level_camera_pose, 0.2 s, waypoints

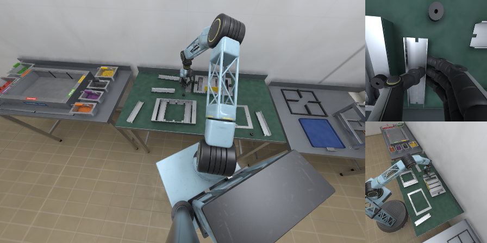R 34 811 899, 0 100 0, -99 0 11, 0, tips 0 -13 175, 30 9 178, 0 10 177, -30 9 178. Base. Camera 836, 0 86 51, 100 0 0
R508703475500600500401500511000t500500500i500500500m500500500r500500500 B500500500

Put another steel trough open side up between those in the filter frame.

R509703475500600500401500511000t500506497i500495498m500497499r500498499
